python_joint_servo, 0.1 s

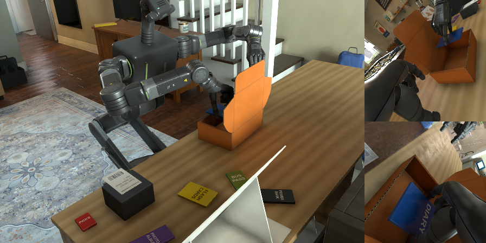R joints 105 35 -78 95 101 -62 -39, 557 -38 124, 29 3 -96, -5 100 1, 55, tips 14 -1 124, 15 93 125, 6 45 63, -10 42 56, -22 42 51. L joints 102 82 -73 115 116 -50 -23, 488 263 172, 21 -26 -94, -59 74 -34, 49, tips 15 -3 125, 15 -90 125, 6 -44 74, -10 -40 66, -22 -39 59. Torso joints 141. Base. Camera 1282 -980 728, -63 61 -48, 72 69 -6
right.servo_j([1.826, 0.609, -1.370, 1.658, 1.759, -1.085, -0.688])
right.gripper.move(0.055)
right.move_thumb(0.014, -0.001, 0.124)
right.move_index(0.015, 0.093, 0.125)
right.move_middle(0.006, 0.045, 0.063)
right.move_ring(-0.010, 0.042, 0.056)
right.move_little(-0.022, 0.042, 0.051)
left.servo_j([1.782, 1.431, -1.279, 2.003, 2.020, -0.878, -0.397])
left.gripper.move(0.049)
left.move_thumb(0.015, -0.003, 0.125)
left.move_index(0.015, -0.090, 0.125)
left.move_middle(0.006, -0.044, 0.074)
left.move_ring(-0.010, -0.040, 0.066)
left.move_little(-0.022, -0.039, 0.059)
torso.move(0.141)
base.move(0.000, 0.000, 0.000)

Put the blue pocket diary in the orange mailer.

right.servo_j([1.802, 0.510, -1.408, 1.635, 1.692, -1.024, -0.632])
right.gripper.move(0.040)
right.move_thumb(0.015, 0.016, 0.125)
right.move_index(0.016, 0.076, 0.126)
right.move_middle(0.006, 0.044, 0.063)
right.move_ring(-0.010, 0.043, 0.055)
right.move_little(-0.021, 0.041, 0.052)
left.servo_j([1.783, 1.430, -1.278, 2.004, 2.020, -0.878, -0.395])
left.move_ring(-0.010, -0.040, 0.067)
left.move_little(-0.021, -0.039, 0.060)
